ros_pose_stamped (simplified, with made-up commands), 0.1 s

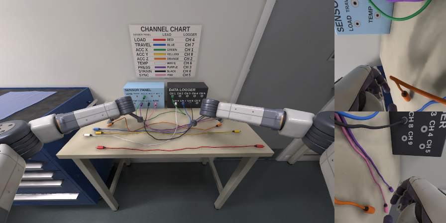R 642 -303 46, 4 -74 -67, 100 5 0, 11, tips 18 28 106, 17 66 108, 6 43 74, -10 40 66, -22 39 60. L 633 324 48, -9 74 -67, -99 -13 0, 12, tips 17 -28 107, 17 -66 108, 6 -43 74, -10 -40 66, -21 -39 60. Base. Head 0 34. Camera 139 0 433, 83 0 -55, 0 -100 0
right_pose: {position: {x: 0.6422, y: -0.3028, z: 0.0462}, orientation: {x: 0.628, y: 0.663, z: -0.280, w: 0.295}}
right_gripper: {position: 0.0114}
right_thumb: {thumb_x: 0.0177, thumb_y: 0.0281, thumb_z: 0.1064}
right_index: {index_x: 0.0174, index_y: 0.0656, index_z: 0.1078}
right_middle: {middle_x: 0.0064, middle_y: 0.0433, middle_z: 0.0741}
right_ring: {ring_x: -0.0100, ring_y: 0.0404, ring_z: 0.0660}
right_little: {little_x: -0.0215, little_y: 0.0386, little_z: 0.0597}
left_pose: {position: {x: 0.6328, y: 0.3240, z: 0.0476}, orientation: {x: -0.686, y: 0.604, z: 0.305, w: 0.268}}
left_gripper: {position: 0.0116}
left_thumb: {thumb_x: 0.0174, thumb_y: -0.0280, thumb_z: 0.1066}
left_index: {index_x: 0.0174, index_y: -0.0657, index_z: 0.1079}
left_middle: {middle_x: 0.0065, middle_y: -0.0434, middle_z: 0.0739}
left_ring: {ring_x: -0.0103, ring_y: -0.0401, ring_z: 0.0658}
left_little: {little_x: -0.0210, little_y: -0.0391, little_z: 0.0596}
base: {forward: 0.0000, left: 0.0000, turn_left: 0.000}
head: {pan: 0.000, tilt: 0.588}

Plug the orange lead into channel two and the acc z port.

right_pose: {position: {x: 0.6429, y: -0.3076, z: 0.0453}, orientation: {x: 0.630, y: 0.662, z: -0.279, w: 0.294}}
right_thumb: {thumb_x: 0.0176, thumb_y: 0.0274, thumb_z: 0.1066}
right_index: {index_x: 0.0172, index_y: 0.0655, index_z: 0.1082}
right_middle: {middle_x: 0.0063, middle_y: 0.0432, middle_z: 0.0740}
right_little: {little_x: -0.0213, little_y: 0.0385, little_z: 0.0599}
left_pose: {position: {x: 0.6321, y: 0.3283, z: 0.0471}, orientation: {x: -0.688, y: 0.601, z: 0.307, w: 0.268}}
left_gripper: {position: 0.0118}
left_thumb: {thumb_x: 0.0174, thumb_y: -0.0281, thumb_z: 0.1060}
left_index: {index_x: 0.0168, index_y: -0.0663, index_z: 0.1076}
left_middle: {middle_x: 0.0057, middle_y: -0.0432, middle_z: 0.0740}
left_ring: {ring_x: -0.0104, ring_y: -0.0399, ring_z: 0.0651}
left_little: {little_x: -0.0213, little_y: -0.0392, little_z: 0.0590}
base: {forward: 0.0000, left: -0.0002, turn_left: 0.000}
head: {pan: 0.003, tilt: 0.590}
